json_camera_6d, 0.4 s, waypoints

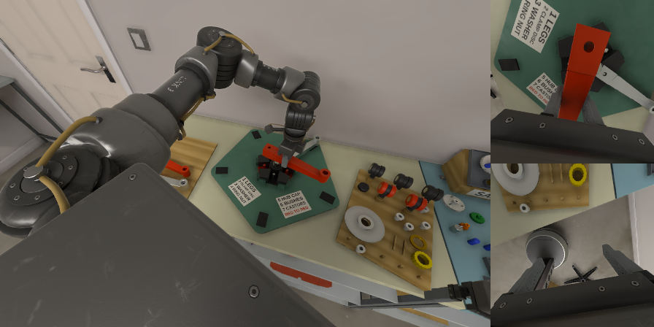R 461 311 400, 1 62 79, 91 32 -25, 110. L 158 -11 719, 1 62 79, 54 -66 52, 34. Base. Head 39 52. Camera 711, 0 -62 -79
{"right": {"position": [0.461, 0.311, 0.400], "rotation": [0.405, -0.722, 0.561, 0.914, 0.315, -0.254], "gripper": 0.110}, "left": {"position": [0.158, -0.011, 0.719], "rotation": [-0.839, -0.425, 0.340, 0.545, -0.661, 0.516], "gripper": 0.034}, "base": [0.000, 0.000, 0.000], "head": [0.677, 0.907]}

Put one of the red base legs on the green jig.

{"right": {"position": [0.461, 0.311, 0.400], "rotation": [0.405, -0.723, 0.560, 0.915, 0.316, -0.253], "gripper": 0.110}, "left": {"position": [0.241, 0.032, 0.745], "rotation": [-0.819, -0.444, 0.363, 0.574, -0.647, 0.502], "gripper": 0.022}, "base": [0.000, 0.000, 0.000], "head": [0.677, 0.907]}
